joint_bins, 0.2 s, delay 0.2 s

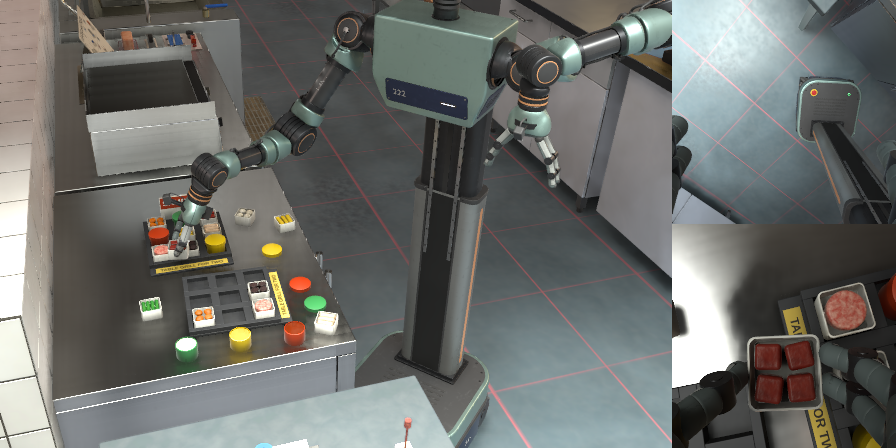R joints 21 20 76 1 -82 138, 576 -460 101, 25 -32 -91, -79 -61 0, 47, tips 0 -32 146, 12 32 147, -12 32 146. L joints 12 121 139 -60 77 -48, 309 324 444, 0 0 -100, 0 -100 0, 126, tips 0 75 145, 12 -74 147, -12 -74 147. Torso joints 890. Base. Camera 1736 738 1226, -71 -44 -55, -54 84 2

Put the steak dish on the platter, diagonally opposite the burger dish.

127 128 129 128 127 128 64 128 128 128 128 128 128 128 128 128 129 126 128 127 130 129 255 128 128 128 128 128 128 128 128 128 128 128 128 128
